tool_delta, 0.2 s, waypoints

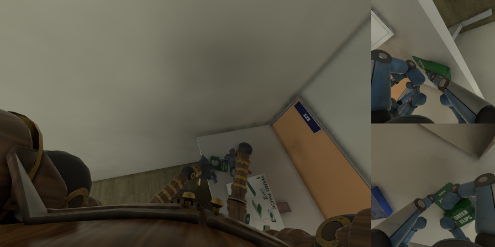R 326 1047 295, -1 100 0, -98 -1 21, 15, tips 0 0 179, 34 0 132, 0 34 132, -34 0 132. L 195 1050 269, 65 70 29, -64 71 -29, 10, tips 0 -5 177, 34 0 132, 0 -34 132, -34 0 132. Base. Camera 1089, 0 85 52, 100 0 0

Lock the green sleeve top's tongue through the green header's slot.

R500500500501500500500t500500500i500500500m500499501r500500500 L500504503499500500517t500517508i500500501m500500500r501500500 B500500500
